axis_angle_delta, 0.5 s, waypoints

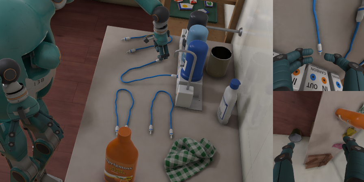R 346 -335 284, 41 -12 -90, 74 62 25, 126, tips 0 -75 146, 12 74 147, -12 74 147. L 434 493 48, 8 10 -99, -71 71 2, 26, tips 0 22 130, 12 -21 131, -12 -21 131. Camera 862 -944 1309, -24 66 -71, 90 43 9

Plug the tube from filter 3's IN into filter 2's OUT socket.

right position: 0.0 0.0 0.0; index: 0.0 0.0 0.0; middle: 0.0 0.0 0.0
left position: -0.7 -0.4 -4.7; rotation: 0.00 0.02 1.00 2.5; gripper: 2.6; thumb: 0.0 0.0 0.0; index: 0.0 0.0 0.0; middle: 0.0 0.0 0.0
